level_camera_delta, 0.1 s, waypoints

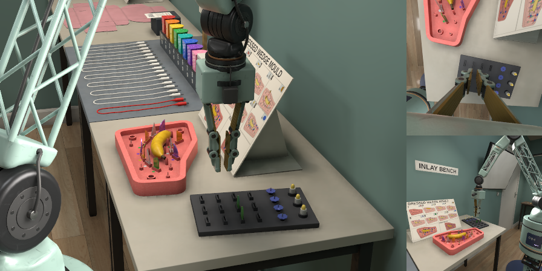R 45 724 1417, -1 100 2, 98 1 19, 14. Base. Camera 1653, 0 42 91, 100 0 0

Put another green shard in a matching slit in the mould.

R535525470498506498501 B500500500
